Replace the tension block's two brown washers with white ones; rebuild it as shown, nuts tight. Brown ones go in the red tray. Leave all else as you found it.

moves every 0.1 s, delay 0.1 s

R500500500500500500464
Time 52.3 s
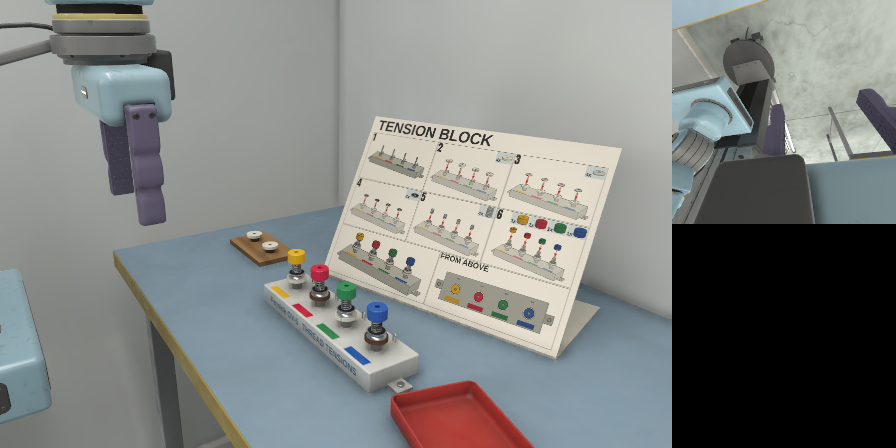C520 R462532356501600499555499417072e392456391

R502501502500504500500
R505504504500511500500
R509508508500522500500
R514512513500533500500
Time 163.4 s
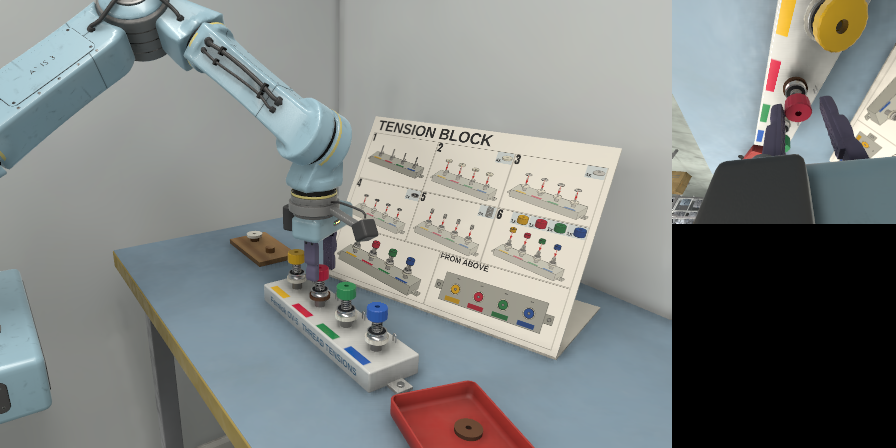C520 R495587436500600500548500588036e430500468

hold
R499500500500499500464
hold
hold
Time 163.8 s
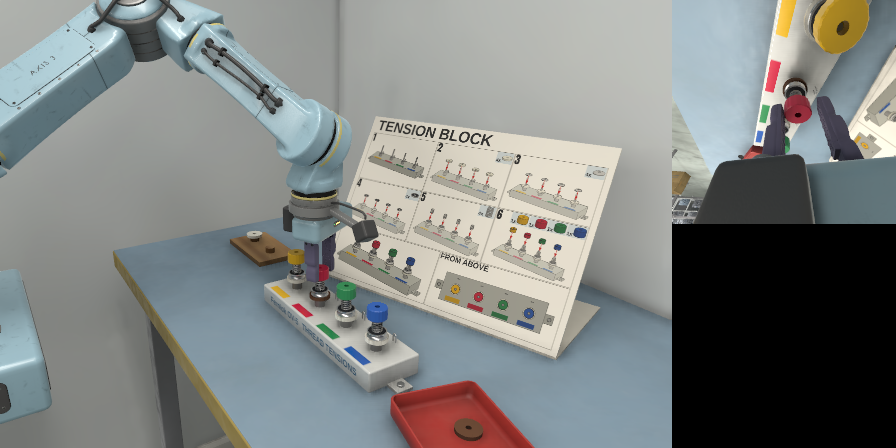C520 R495587436500600500547500588029e430500468

hold
hold
hold
hold
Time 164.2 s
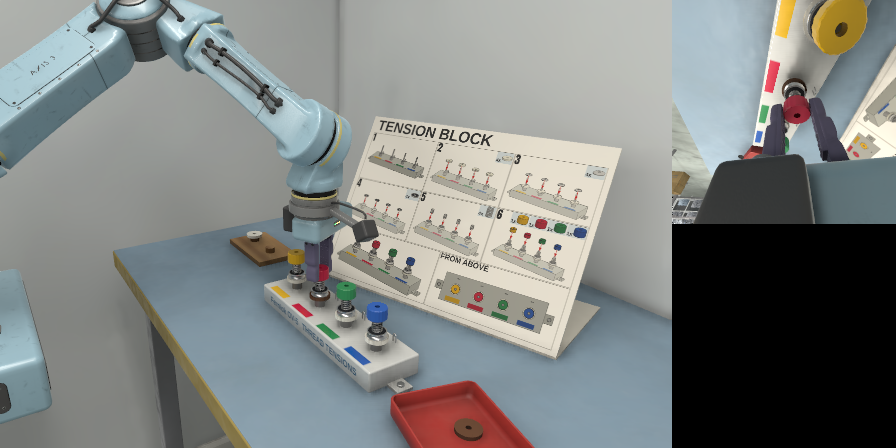C520 R495587436500600500547500588026e430500468

hold
R501500499500488500500
R503500498500474500500
R505500499500459501500
R506500499500448501500
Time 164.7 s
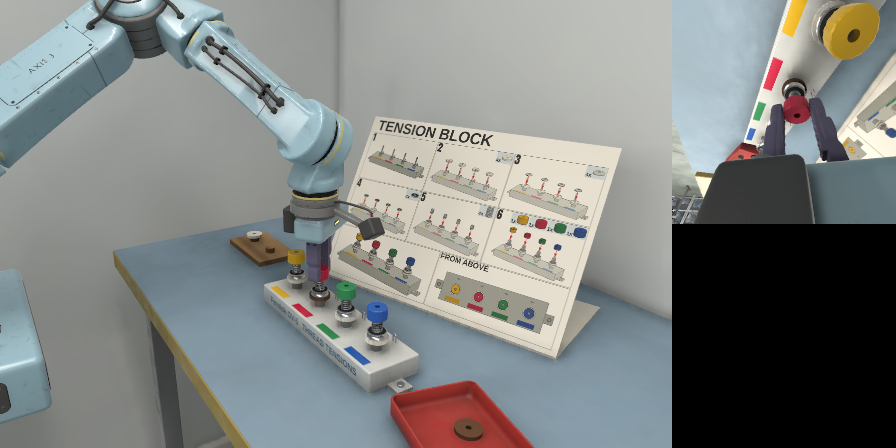C520 R495587436500600500530500595026e431498466

R507500501500442501500
R506500502500442500500
R505500503501442500500
R504500505501442501500
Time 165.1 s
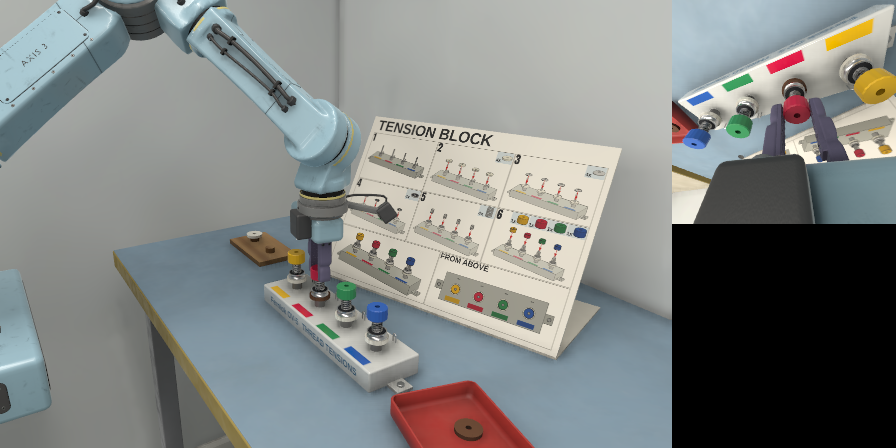C520 R498587436500600500451500587026e434491456

R503500506501441501500
R502500507501441501500
R500501507501442501500
R499501507501442501500
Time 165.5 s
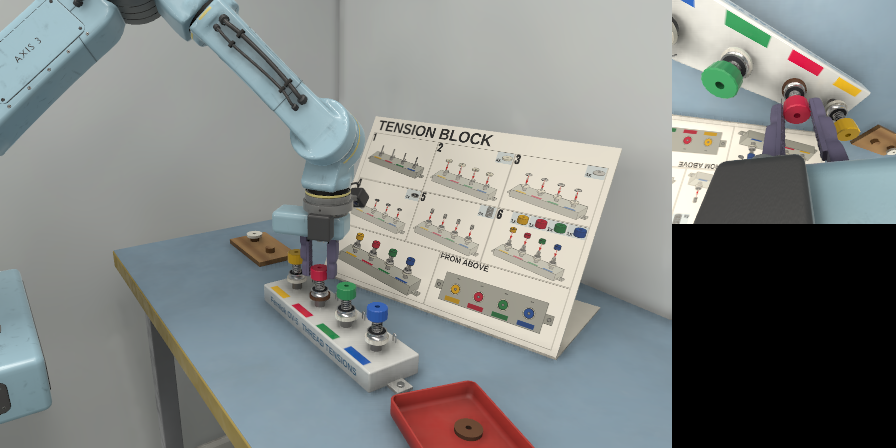C520 R500587438501600500402501517026e436487446

R497501507501442501500
R496501506500443501500
R495501505500442501500
R494500504500443501500
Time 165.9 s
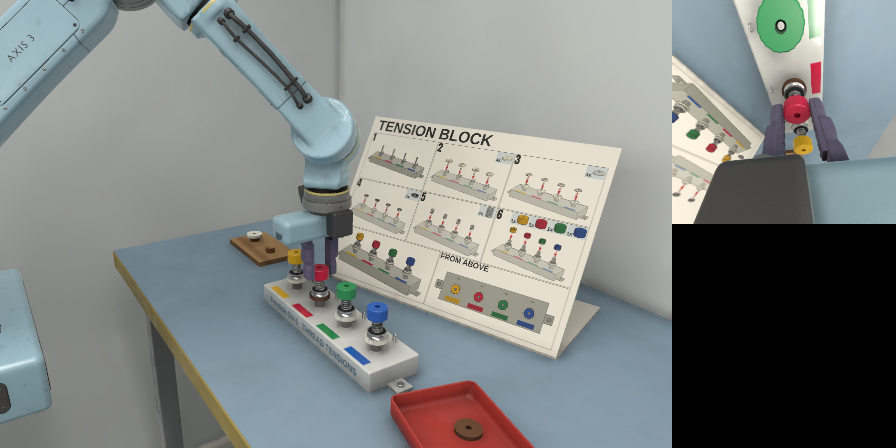C520 R499587440501600500424501435026e437483437

R493501503500442501500
R493501501500443501500
R493500500500442501500
R493500499500442501500
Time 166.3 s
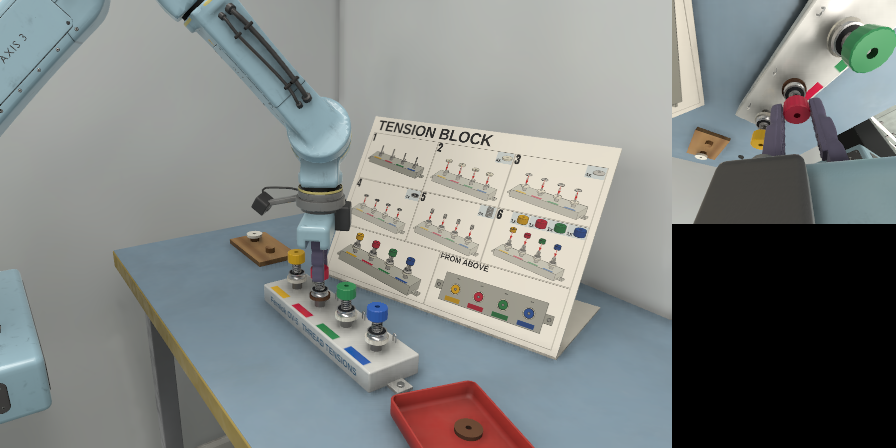C520 R497587442501600500500500400026e438481428

R493500497500443501500
R494500496500442501500
R495500495500442501500
R496500494500442501500
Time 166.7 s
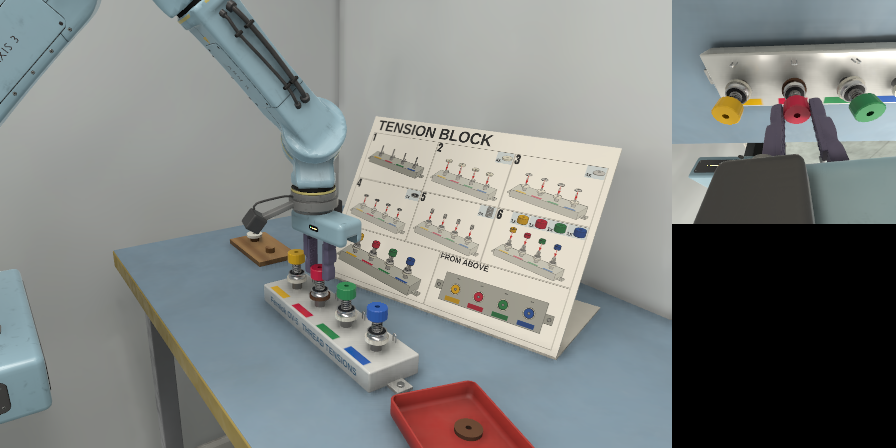C520 R494587441501600500577499436026e439480419

R498500494500442501500
R499500494501442501500
R501500494501443501500
R502500495501445501500
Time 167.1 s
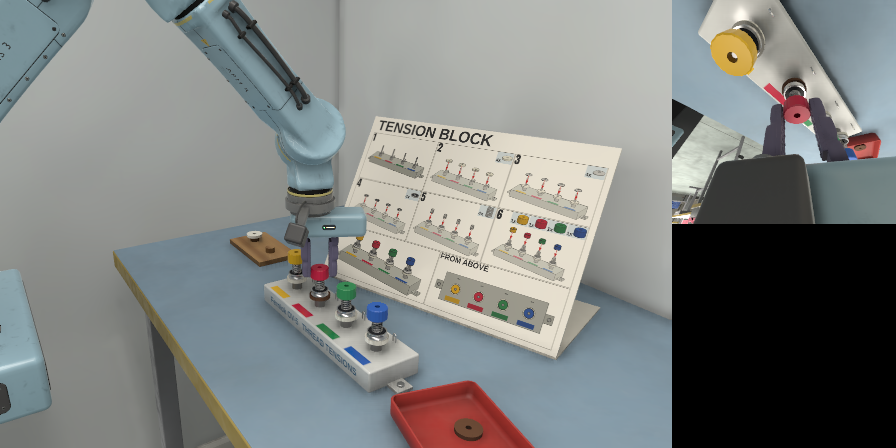C520 R494587438501600500598499519026e441481409

R503500496501446501500
R504500497501445501500
R504500498500456501500
R503500499500471500510
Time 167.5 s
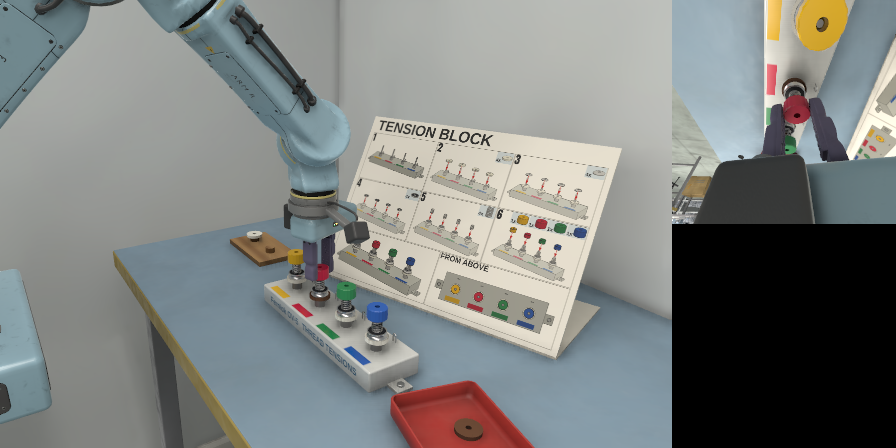C520 R495587436500600500552500585026e444483400

R501500500500485500500
hold
hold
hold
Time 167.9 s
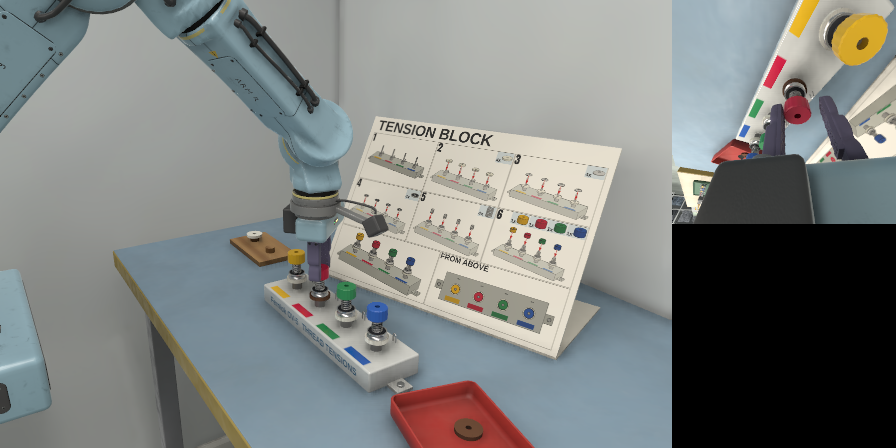C520 R496587435501600500526500597036e445485397

hold
R499500499501513501500
R497500497500527500500
R495500499499539500500
R493500504500548500500
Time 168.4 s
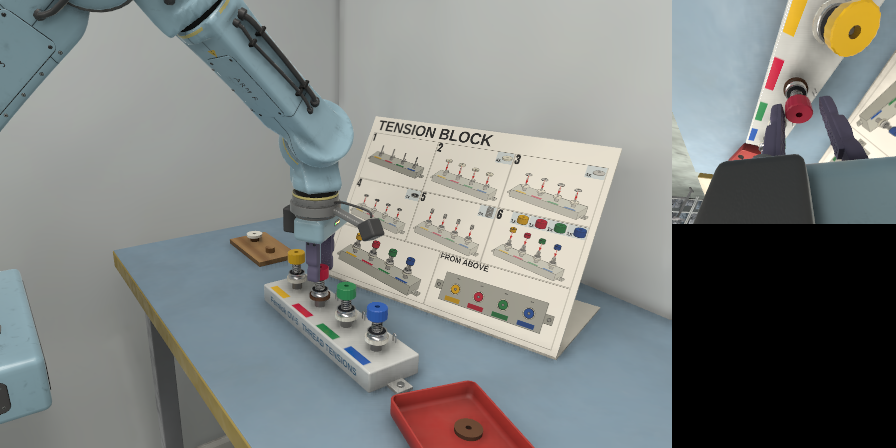C520 R495587435500600500544500590036e444484399

R494501506500553500500
R496500507499555500500
R498500508499556500500
R500500509499558500500
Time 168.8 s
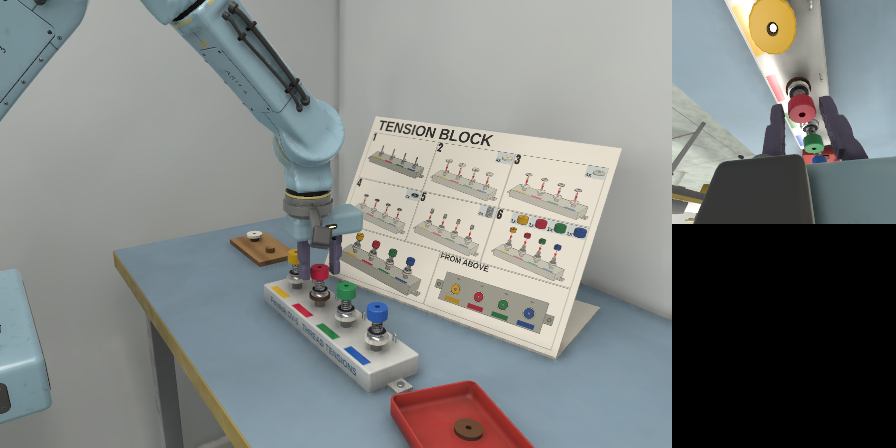C520 R493587437500600500594500534036e441481407

R501499509499558500500e496498521
R503500508499558500500
R505500507499558500500
R506500507499558500500
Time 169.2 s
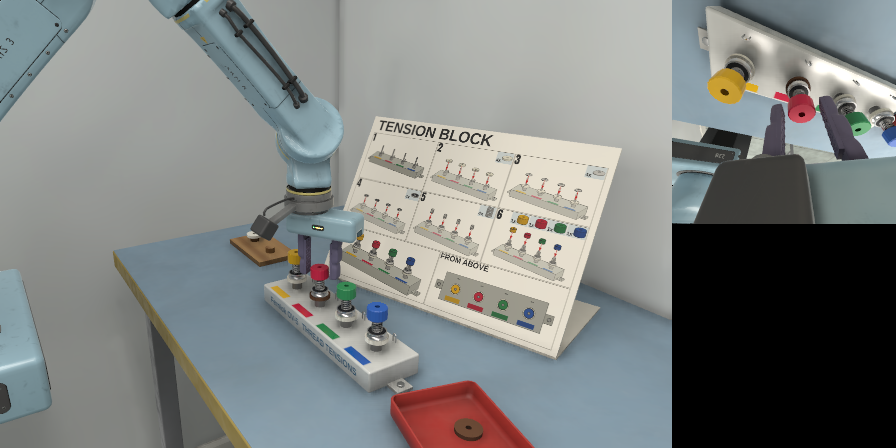C520 R493587440500600500587500450036e439480416

R507500505499557500500
R508500503500558500500
R509501501500558500500
R509500499499557500500
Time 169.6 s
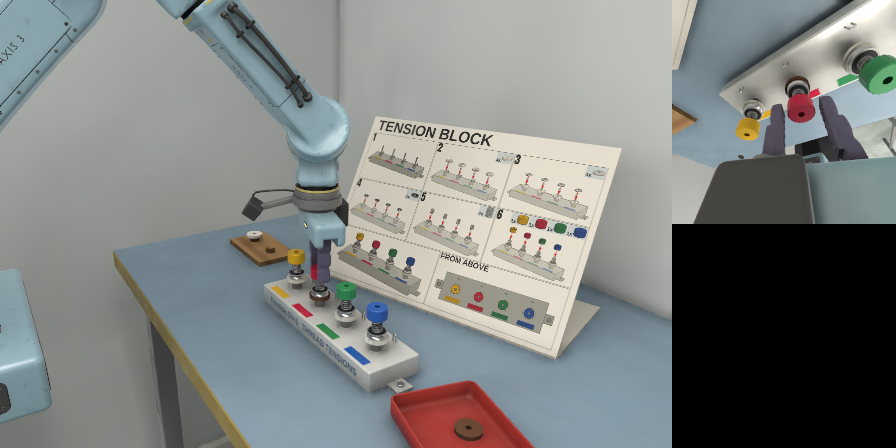C520 R496587443500600500516500401036e439481426

R508500497499558500500
R508500496499558500500
R507500493499559500500
R505501493499559500500
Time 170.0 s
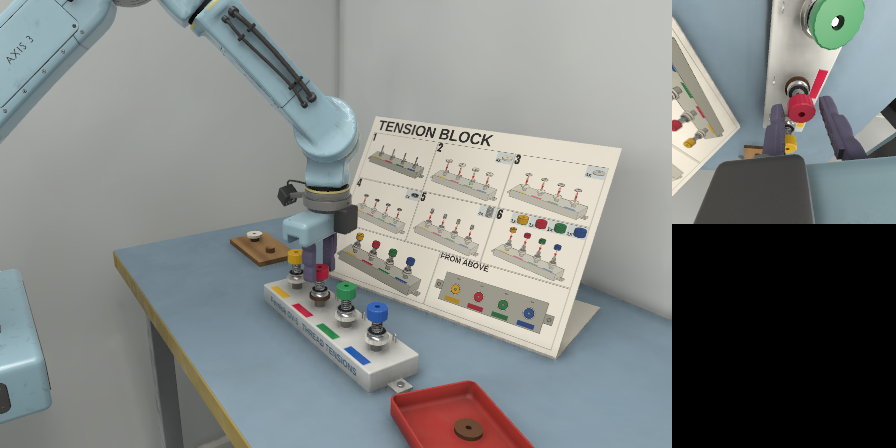C520 R500587442500600500435500424036e438484435

R503500492500557499500
R501500491500557499500
R499500491500557500500
R498500492499558500500
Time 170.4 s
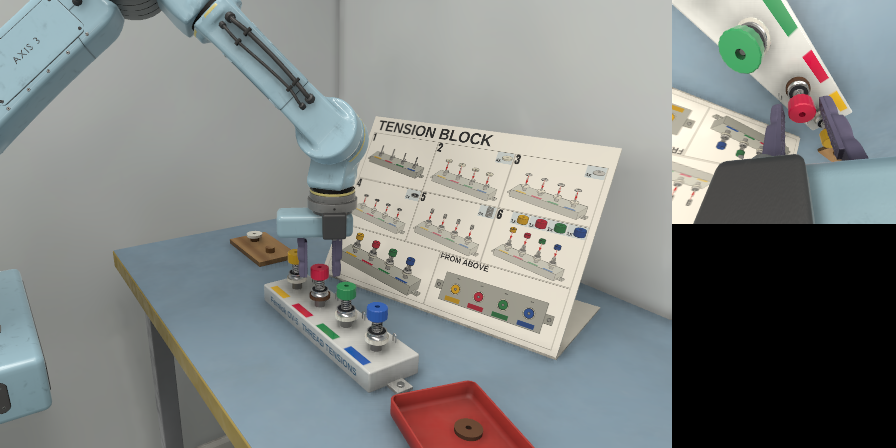C520 R501587438500600500400500501036e437486443

R496500492499558500500
R494501493500558500500
R492500495500558500500
R492500497499558500500
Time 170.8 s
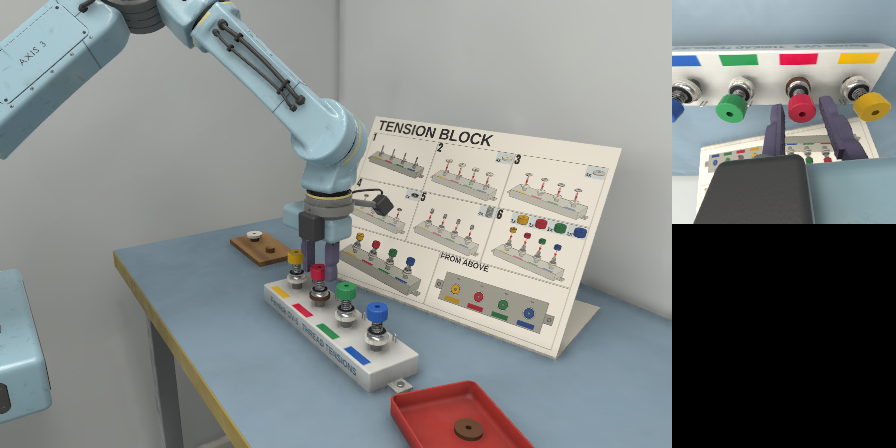C520 R499587435500600500437500578036e435491453

R491500498499559500500e492512524
R491500500500558499500
R493500502500546499500
R498500505499530500464
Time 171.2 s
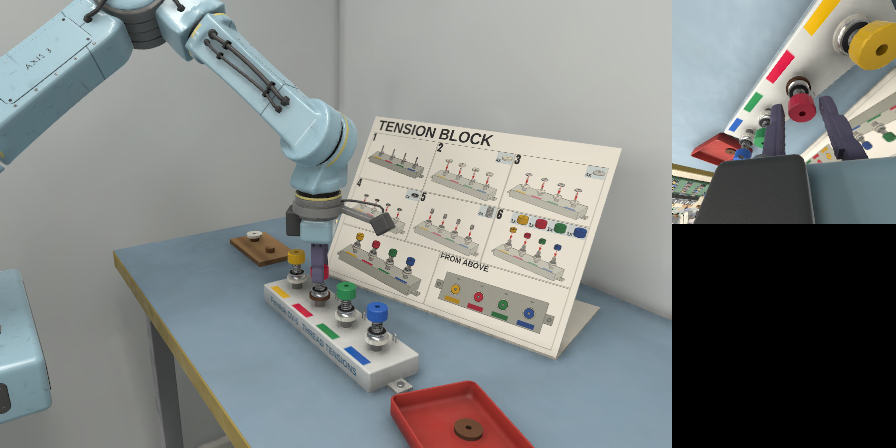C520 R496587434500600500520500598036e432496463

R500500504500516500500
R500500502500506500500
hold
hold
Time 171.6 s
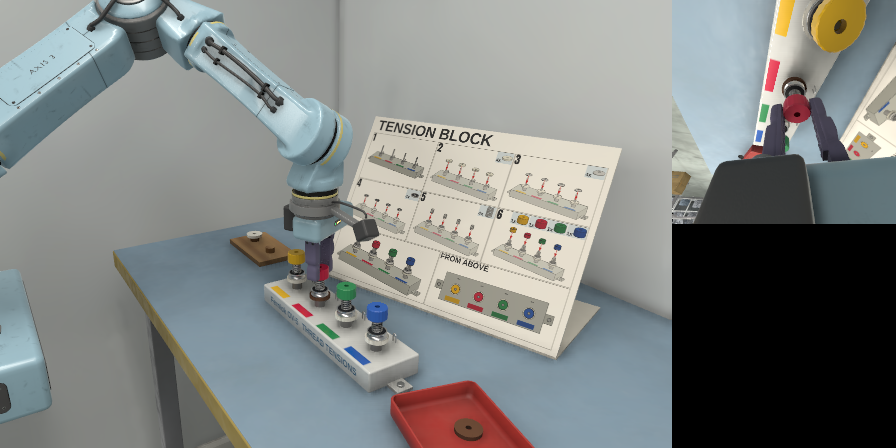C520 R495587436500600500548500588026e430499468

hold
hold
hold
R501500499500487500500
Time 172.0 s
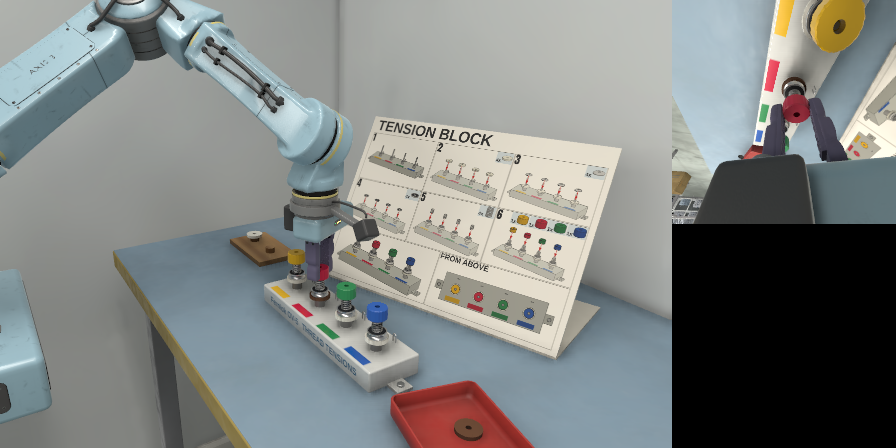C520 R495587436500600500548500588025e430499468

R502500499500473500500
R504500499500459500500
R505500499500448501500
R506500500500443501500
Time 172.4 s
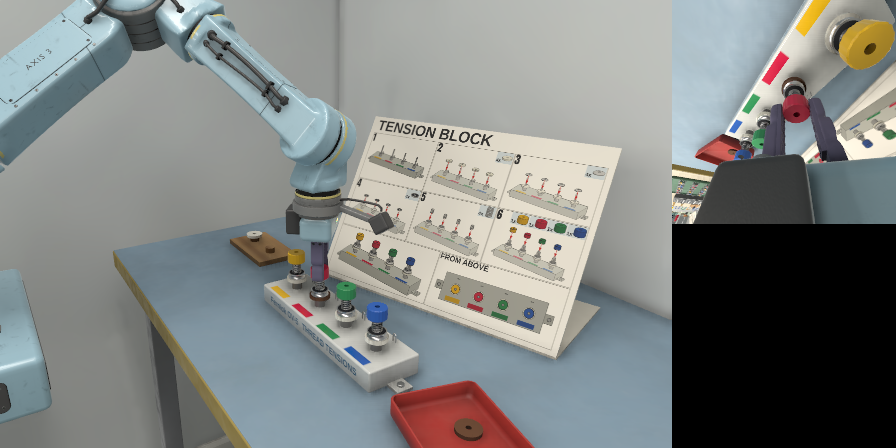C520 R497587435500600500504500600025e432496463

R505501502500442501500
R505501503501441501500
R504501504501442501500
R503501505501442501500
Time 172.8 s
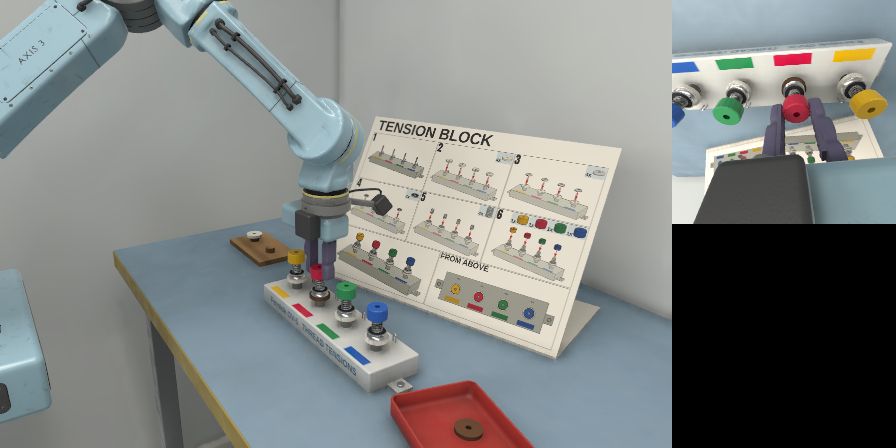C520 R499587437500600500425500566025e434490453

R502501505501442501500
R500501505501442501500
R499501506501441501500
R498501505500442501500
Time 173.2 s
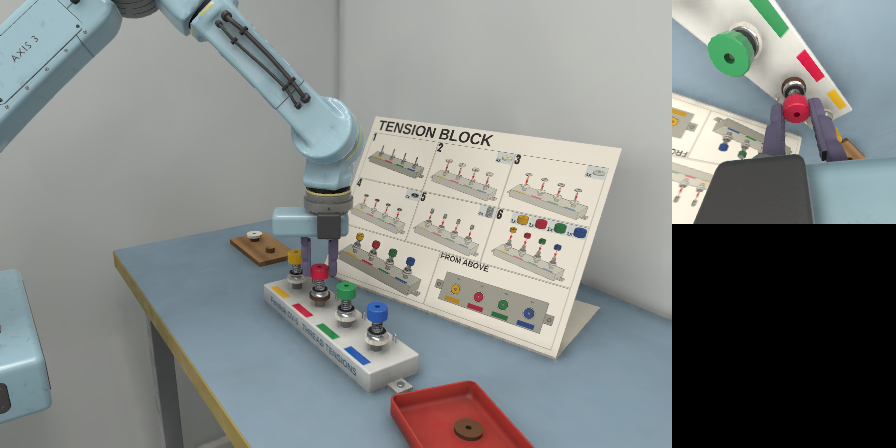C520 R500587439501600500401501485025e436485443

R497501505500443501500
R496501504500442501500
R495501503500442501500
R495501502500442501500
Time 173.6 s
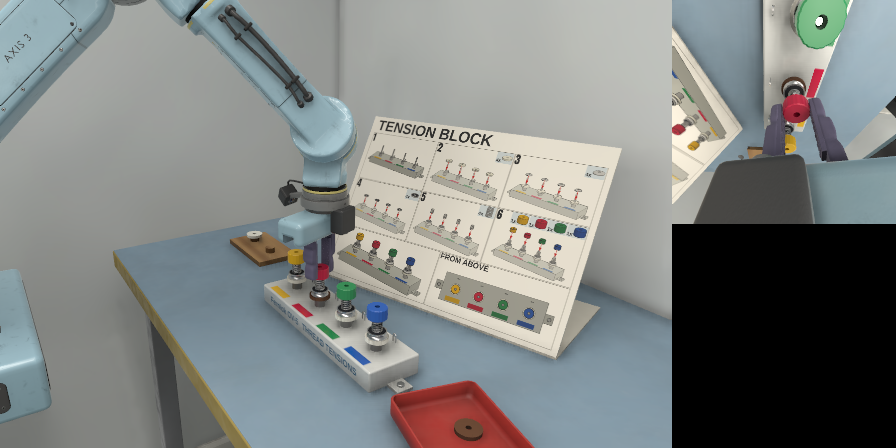C520 R498587441500600500448500414025e437483434

R494501500501442501500
R494501499501442500500
R494501498501442500500
R495501497501441500500
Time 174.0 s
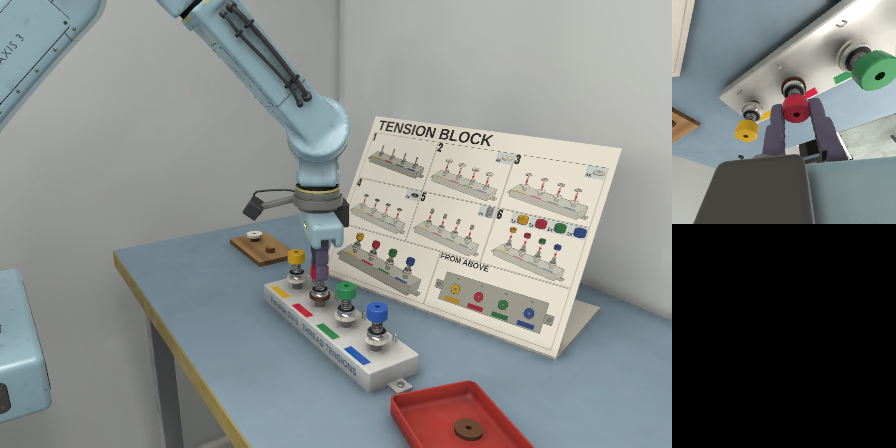C520 R496587441500600500532500405025e438481426

R496501496501442500500
R497500495501442501500
R498500494501443501500
R499500494501442501500
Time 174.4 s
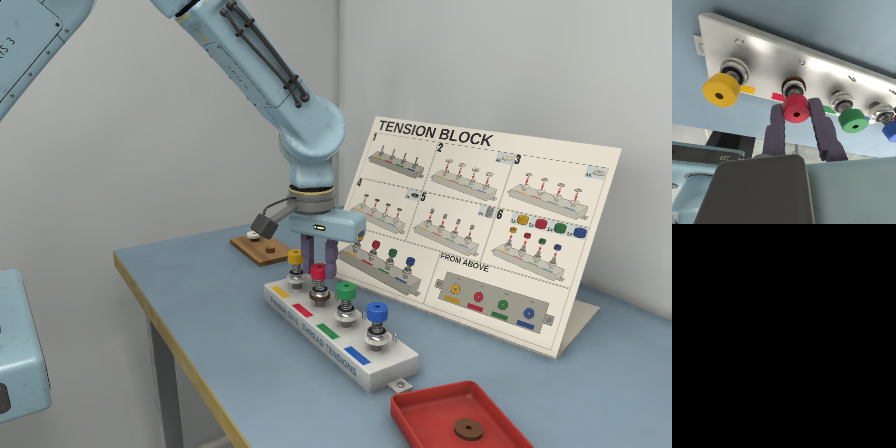C520 R494587439501600499594499465025e440480416

R500500494501442501500
R502500494501443501500
R503500495501445501500
R504500496501445501500
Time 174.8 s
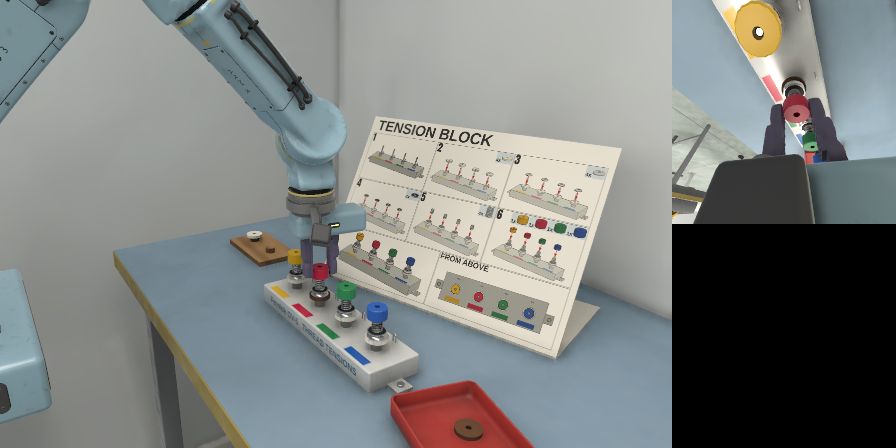C520 R494587437501600500587500548025e442481406

R504500496501446501500
R504500498501456501500
R503500499501471500511
R501500499500485500500
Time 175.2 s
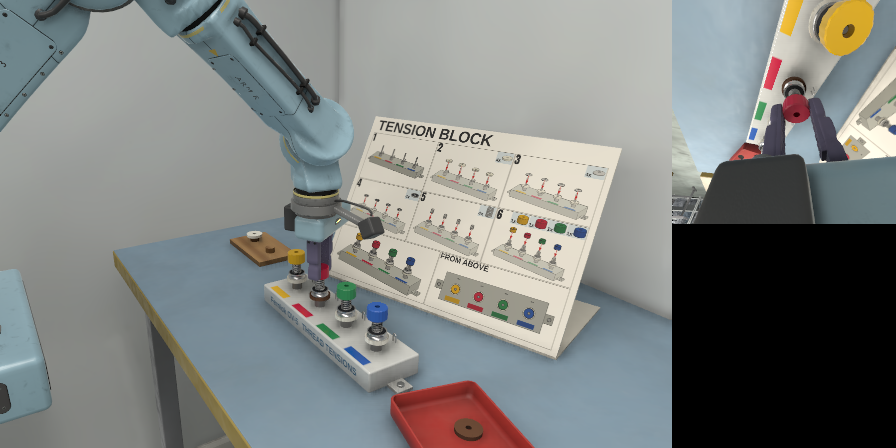C520 R496587435500600500535500594025e444484398

hold
R500501500501499500500
hold
hold
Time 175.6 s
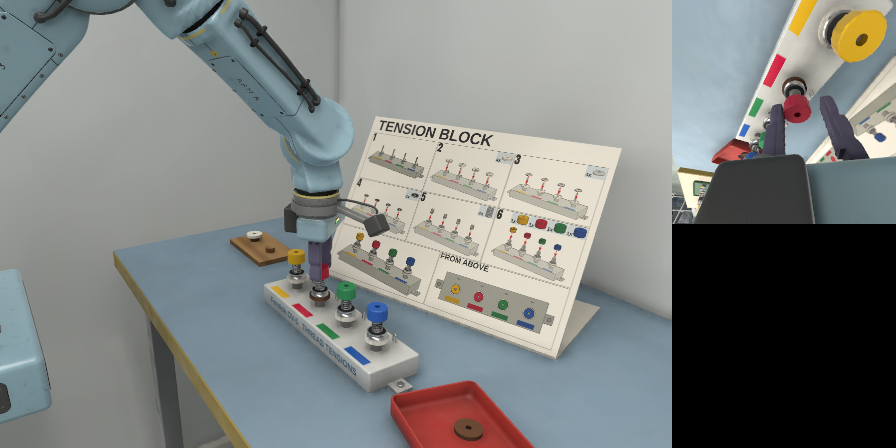C520 R496587435500600500526500596036e445485397

hold
R498500499500512501500
R495500498500526501500
R494500500499539500500
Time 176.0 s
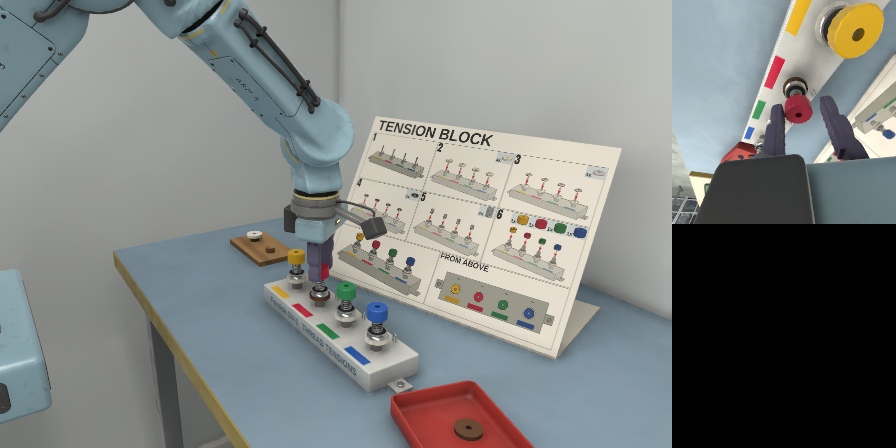C520 R495587435500600500538500592036e445485397

R494500503499548500500
R494500506499553500500
R496500507499555500500
R497500508499556500500
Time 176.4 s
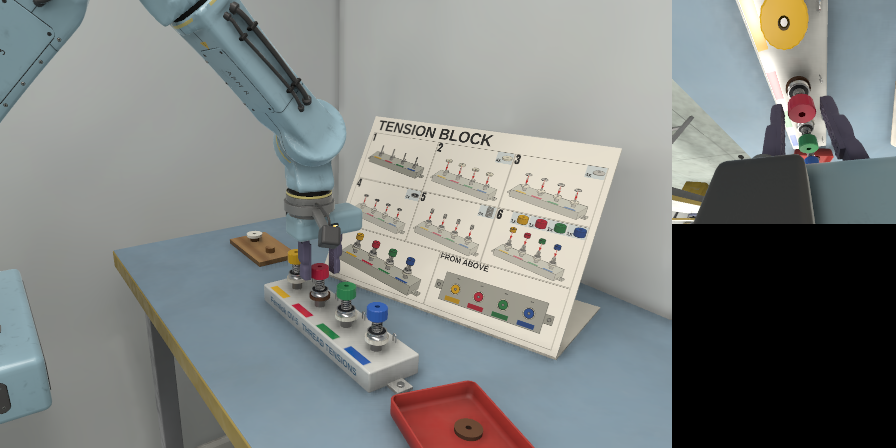C520 R493587436500600500590500543036e442481404

R499500509499557500500
R501499509499557500500
R503500509499558500500
R505500508499559500500
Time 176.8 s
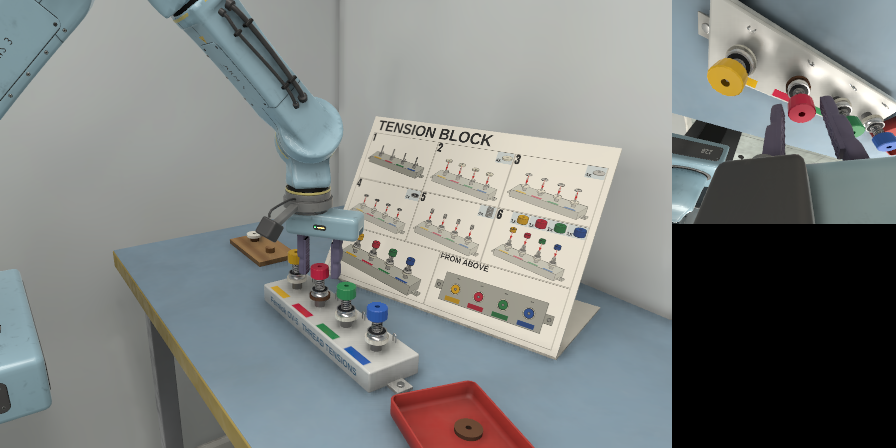C520 R493587440500600500592500460036e440480414

R506500506499558500500
R508500504499558500500e499503519
R509501503499558500500
R509501501499558500500
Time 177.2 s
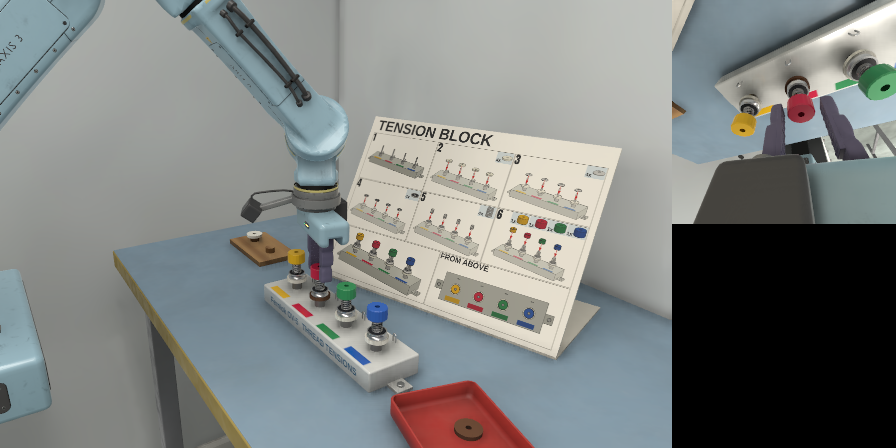C520 R496587442500600500528500404036e439480424

R509500500499558499500
R508500497500558499500
R508500495500559500500
R506500494500558500500
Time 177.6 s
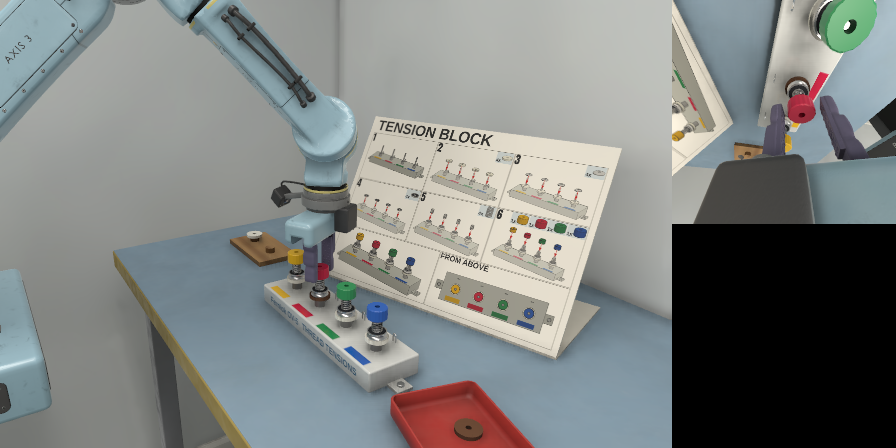C520 R499587442500600500444500417036e438483433

R504500493499558500500
R503500492499558500500
R502500491500557500500
R500500491500558500500
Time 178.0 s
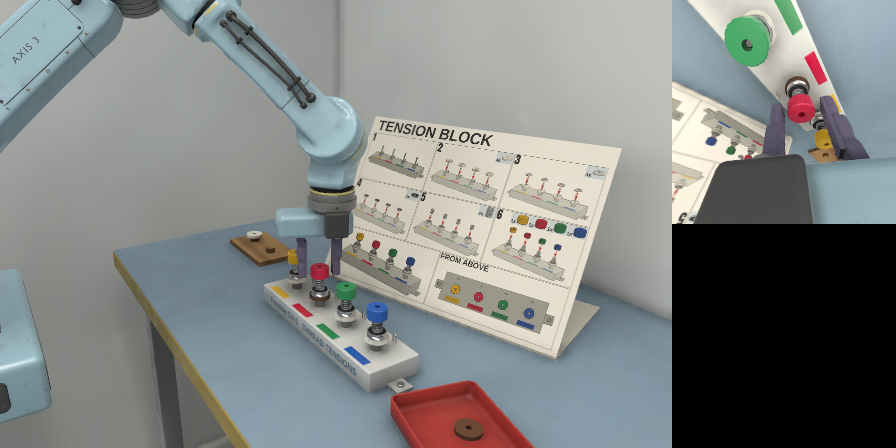C520 R501587439500600500400500490036e437486442

R497500492500558500500
R495500493499558500500
R494500493499558500500
R493500495500558500500
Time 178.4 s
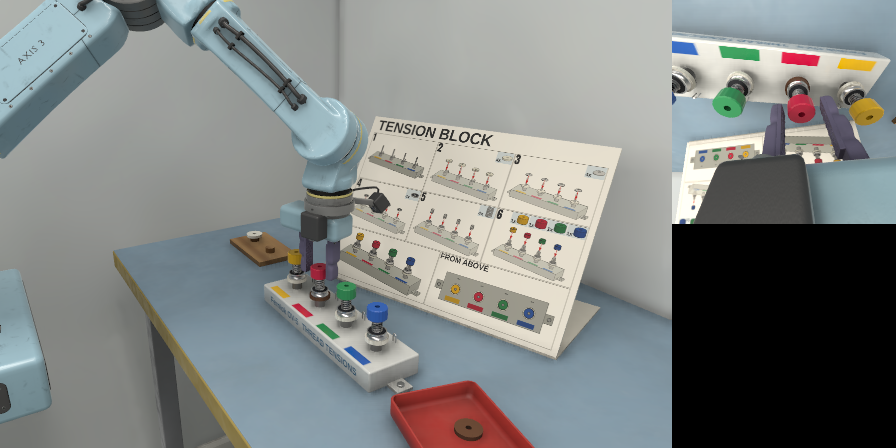C520 R500587435500600500429500571036e435489450

R492500496500558500500
R491500498499557500500e492512523
R491500500499557500500
R494501502499546499500
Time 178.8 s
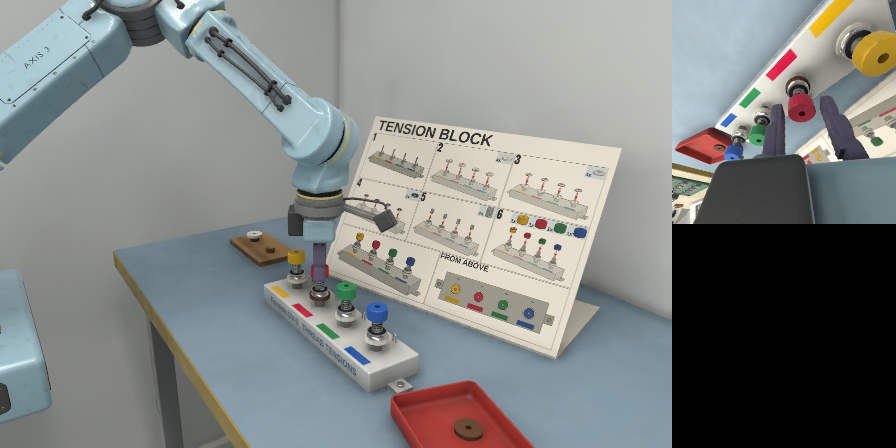C520 R496587434499600500509500600036e432494460

R498500505499531499464
R499500504500516500500
hold
R500500500
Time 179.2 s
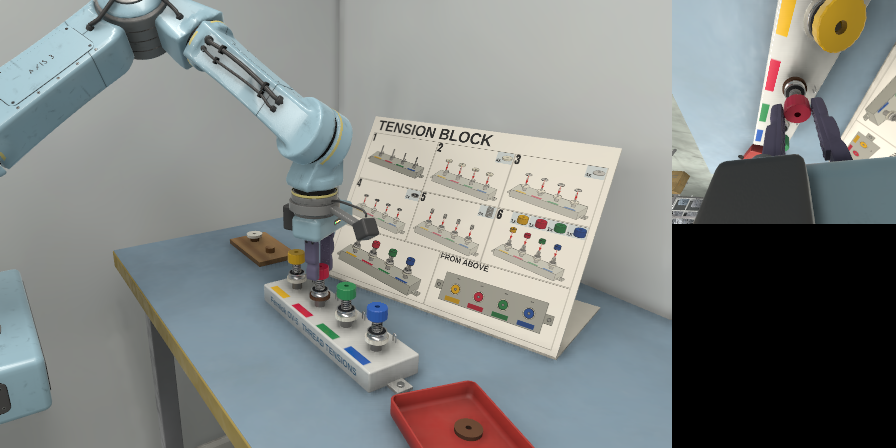C520 R495587436500600500548500588026e430499468

hold
hold
hold
hold
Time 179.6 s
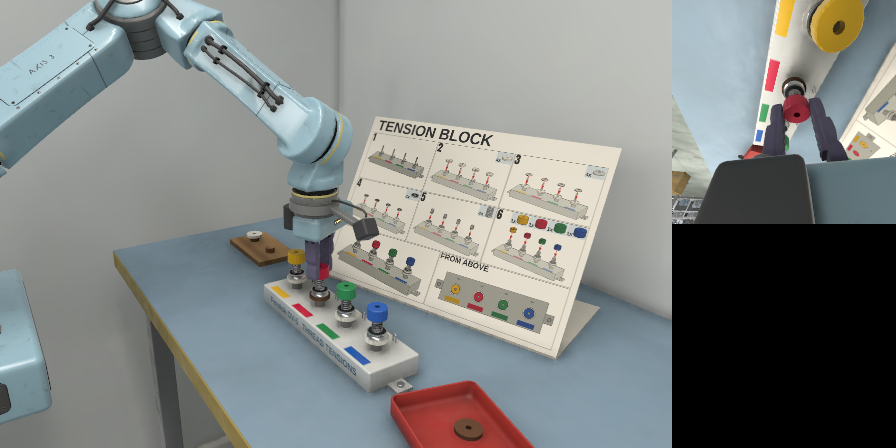C520 R495587436500600500548500588025e430499468

R501500499500488500500
R503500499500474500500
R504501499500459500500
R506501499500448500500
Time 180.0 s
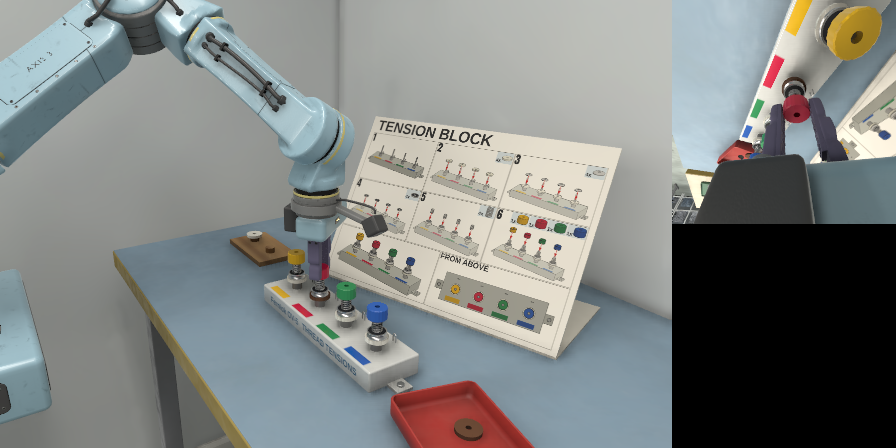C520 R496587436500600500523500597025e431497465

R506501500500442501500
R506501502500442501500
R505501503500442501500
R504501504501442501500
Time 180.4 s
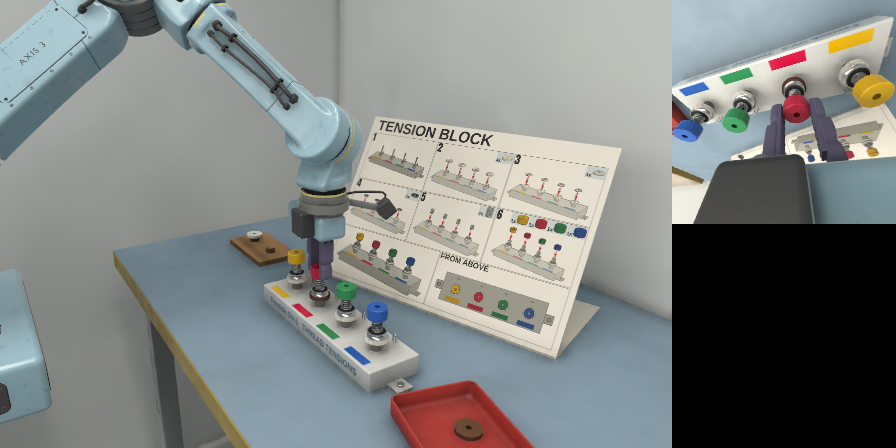C520 R498587436500600500441500581025e433491455

R503501505501442501500
R502501506501441501500
R501501506501442501500
R499501506501442501500
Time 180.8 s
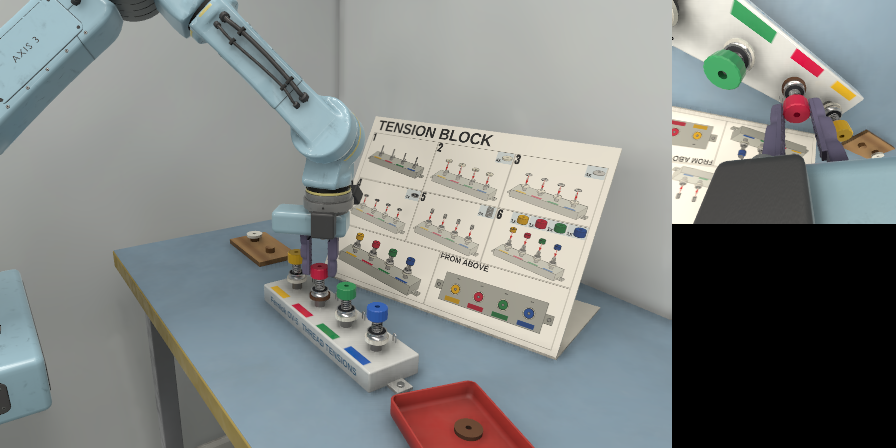C520 R500587438501600500400501507025e436486445

R498501506501442501500
R497501505500443501500
R496501504500442501500
R495501503500442501500
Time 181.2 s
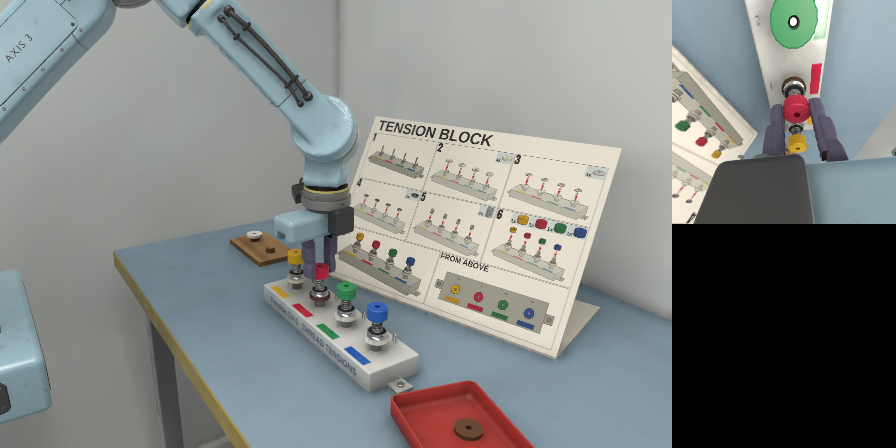C520 R499587441501600500431500428025e437483436

R494501502500443501500
R494501501500442501500
R494501499500441501500
R494501498500442501500
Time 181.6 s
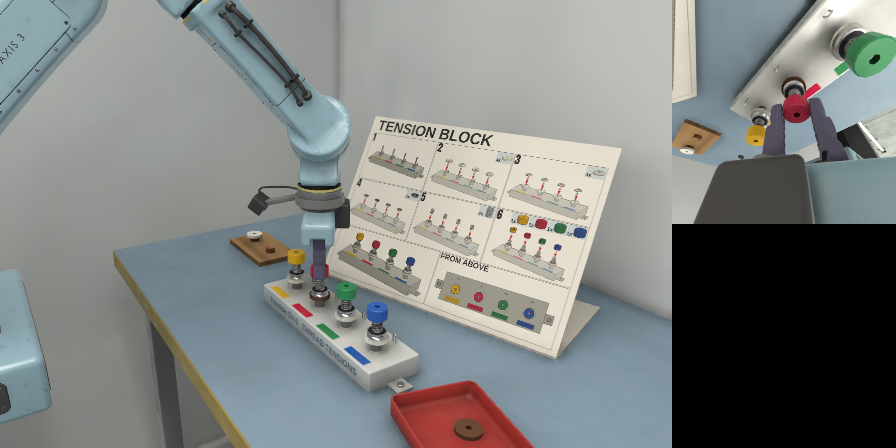C520 R496586442500600500511500401025e438481428

R495501497501442501500
R495501496501442501500
R496501495501441500500
R498501494501442500500
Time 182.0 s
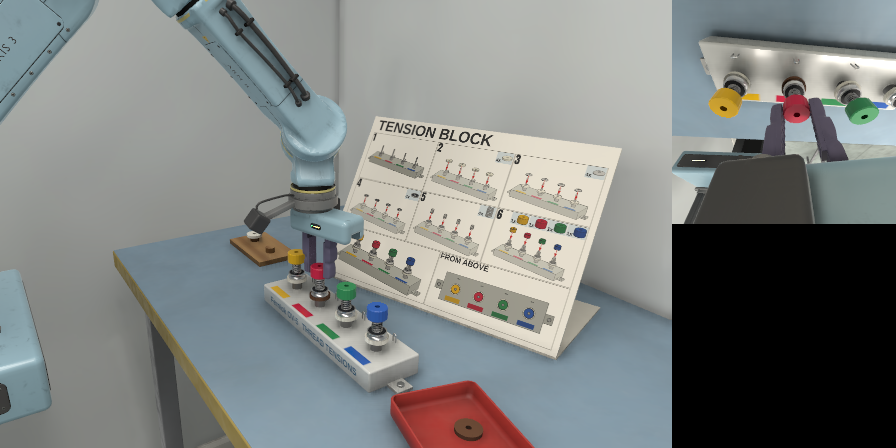C520 R494586440500600500584499445025e439480419

R499501494501442501500
R500501494501443501500
R502501494501443501500
R503501494501444501500
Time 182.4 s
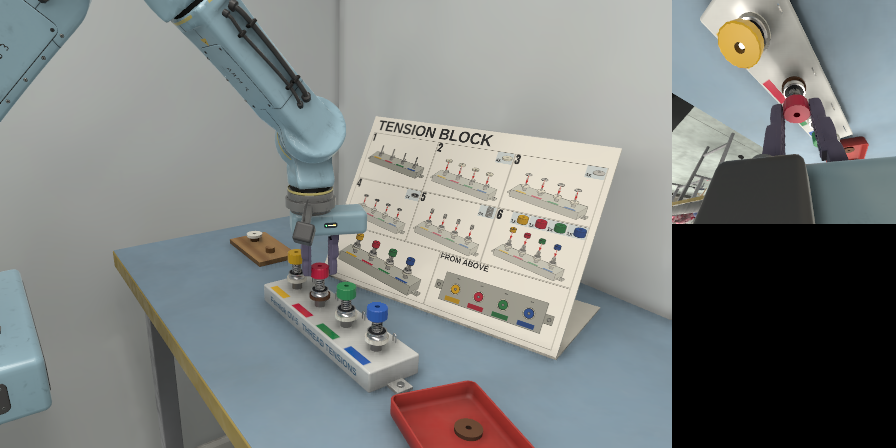C520 R494586437501600500596500529025e441481409

R504501495501444501500
R505501496501446501500
R504501497501456501500
R503501498500471500510
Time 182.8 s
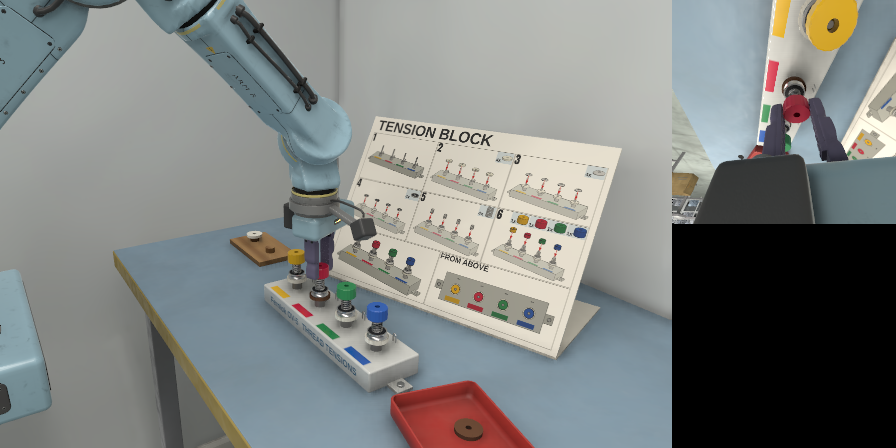C520 R495586435500600500545500589025e444483400

R502501499500485500500
hold
hold
hold
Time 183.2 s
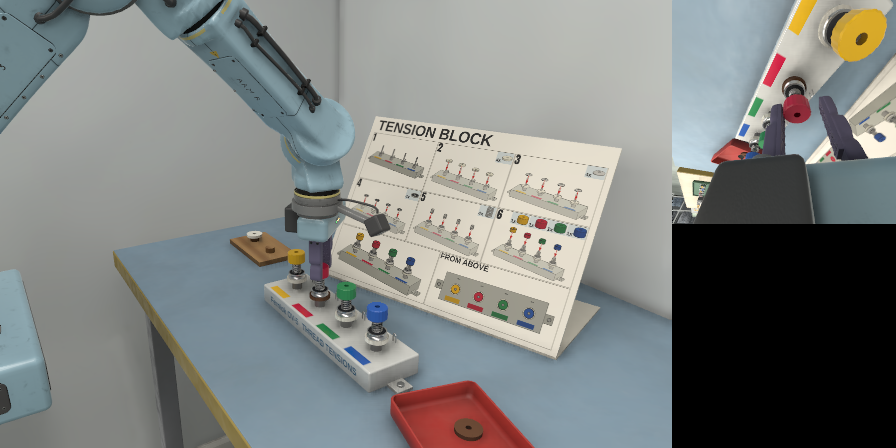C520 R496587435500600500526500596035e445485397

hold
R497500499500512500500
R495500498500526500500
R494499500500539500500
R494500503499548500500
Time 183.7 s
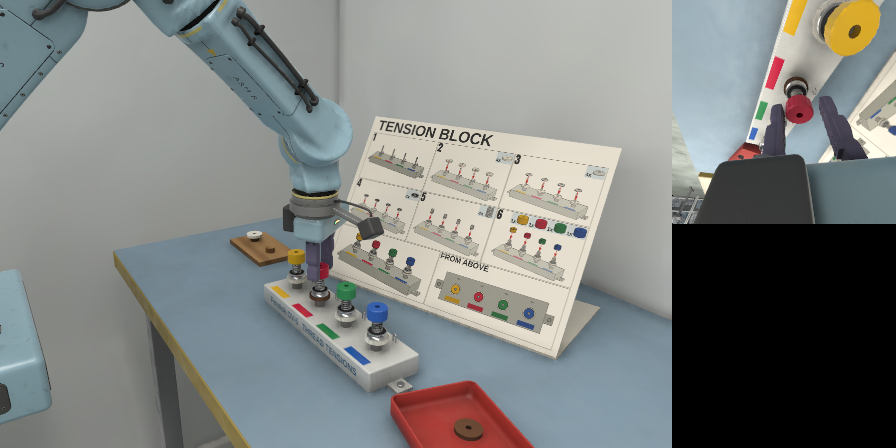C520 R495587435500600500544500590035e444484398

R494500506499553500500
R496500508500555500500
R497500508500556500500
R499500509499557500500
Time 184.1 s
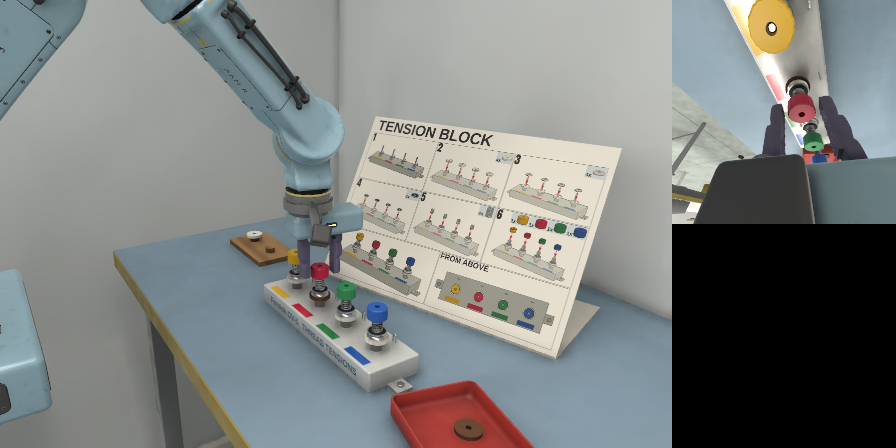C520 R493587437500600500594500533035e441480407

R501500509499558500500
R503500508499558500500e498500520
R505500507499558500500e499501520
R506500506500557500500e499502522
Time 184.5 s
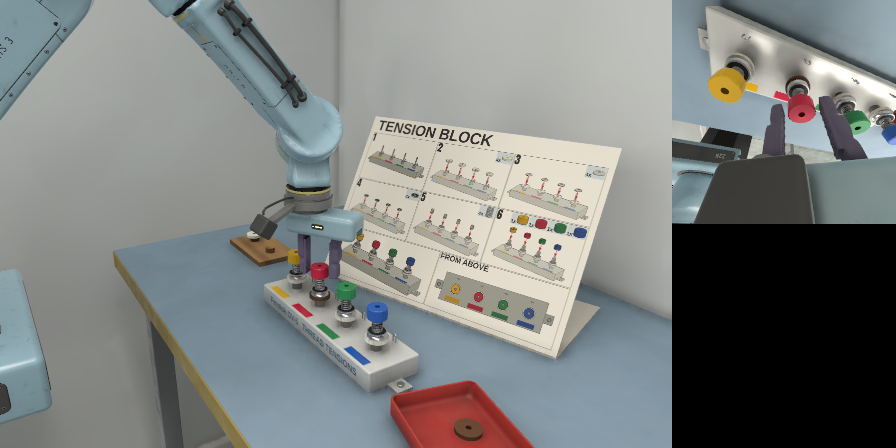C520 R493587440500600500586500449035e439480416

R507501505500558500500e498504523
R509500503499558500500e499505522
R509500501499559500500
R509500500499559500500
